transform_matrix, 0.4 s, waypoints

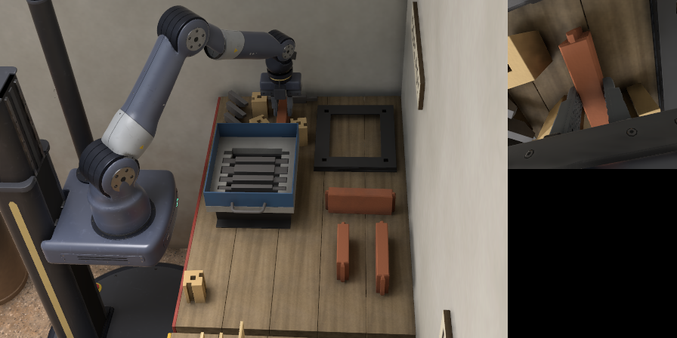R 433 403 63, 0 0 -100, 100 1 0, 28. Base. Camera 642 -1259 1465, -13 71 -69, 99 11 -8
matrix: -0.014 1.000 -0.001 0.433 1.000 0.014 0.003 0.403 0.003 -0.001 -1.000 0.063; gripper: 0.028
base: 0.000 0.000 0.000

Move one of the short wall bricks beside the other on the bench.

matrix: -0.014 1.000 -0.002 0.433 1.000 0.014 0.001 0.403 0.001 -0.002 -1.000 0.082; gripper: 0.000
